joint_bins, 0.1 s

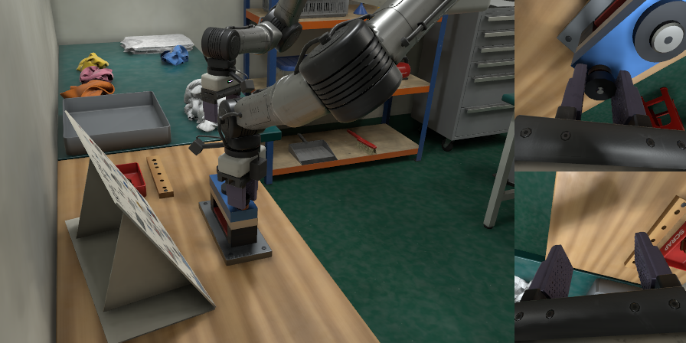R joints -9 40 -22 127 32 -98 103, 289 -276 189, 0 0 -100, 91 42 0, 70. L joints 63 18 -114 96 58 -64 -148, 378 35 127, 0 0 -100, -86 -51 0, 30. Torso joints 577. Base. Camera 746 820 633, -40 -79 -46, -89 45 2

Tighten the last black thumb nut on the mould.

128 128 128 128 128 128 128 190 130 127 126 128 129 130 115 54 128 128 128 128
